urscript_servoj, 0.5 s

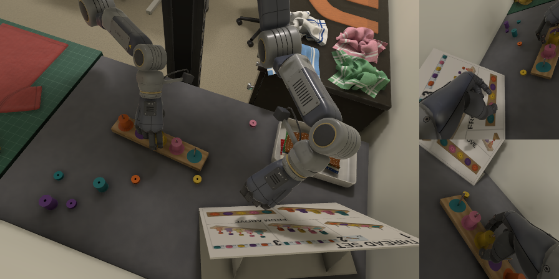R joints 7 10 -54 86 -18 -63 45, 442 22 49, 3 1 -100, 99 14 3, 49, tips 15 14 125, 24 79 126, 6 79 125, -10 40 64, -21 39 58. L joints 27 50 -13 47 41 -86 -65, 599 307 147, -11 2 -99, -64 76 8, 14, tips 15 -26 125, 15 -67 125, 6 -43 74, -10 -40 66, -21 -39 59. Torso joints 717. Base. Camera 819 173 740, -50 1 -87, -14 99 9
servoj([0.1177, 0.1827, -0.9371, 1.5061, -0.3090, -1.0947, 0.7813]) # right
rq_move(124) # right
set_thumb([0.015, 0.014, 0.125]) # right
set_index([0.024, 0.079, 0.126]) # right
set_middle([0.006, 0.079, 0.125]) # right
set_ring([-0.010, 0.040, 0.064]) # right
set_little([-0.021, 0.039, 0.058]) # right
servoj([0.4672, 0.8802, -0.2221, 0.8120, 0.7130, -1.5084, -1.1395]) # left
rq_move(218) # left
set_thumb([0.015, -0.026, 0.125]) # left
set_index([0.015, -0.067, 0.125]) # left
set_middle([0.006, -0.043, 0.074]) # left
set_ring([-0.010, -0.040, 0.066]) # left
set_little([-0.021, -0.039, 0.059]) # left
set_torso([0.717])
set_base([0.000, 0.000, 0.0000])

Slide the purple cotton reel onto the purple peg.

servoj([0.1359, 0.2231, -0.9661, 1.6116, -0.2627, -1.2186, 0.7539]) # right
set_thumb([0.015, 0.015, 0.124]) # right
set_index([0.024, 0.079, 0.125]) # right
set_ring([-0.010, 0.040, 0.066]) # right
set_little([-0.021, 0.039, 0.059]) # right
set_thumb([0.015, -0.027, 0.125]) # left
set_base([0.000, 0.000, -0.0003])
